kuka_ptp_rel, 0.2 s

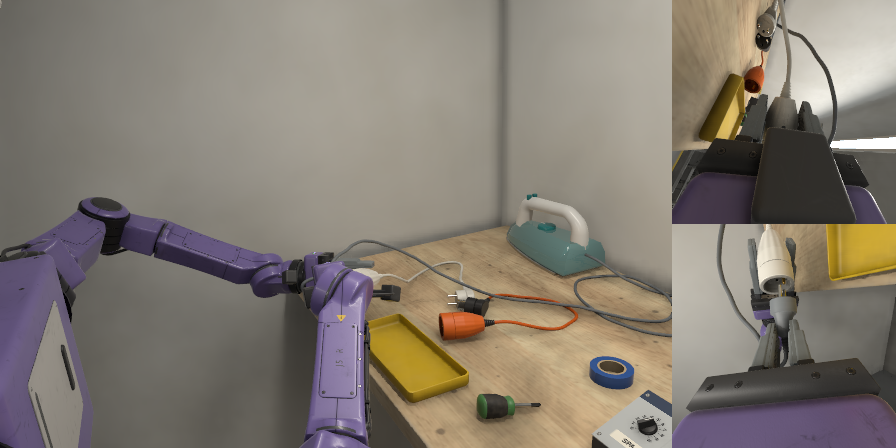R joints 60 -4 120 77 57 51 54, 516 270 122, 17 91 -37, -2 -37 -93, 17. L joints 109 77 45 97 67 -35 -39, 624 340 93, 83 -56 -1, 13 18 98, 45. Torso joints 721. Camera 260 -576 529, 30 90 -31, 93 -35 -9

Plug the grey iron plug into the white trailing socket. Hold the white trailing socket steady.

R: PTP_REL {A1 -0.07, A2 0.06, A3 -0.04, A4 0.13, A5 -0.08, A6 -0.03, A7 0.09}
R: GRIP(0.0)
L: GRIP(35.6)
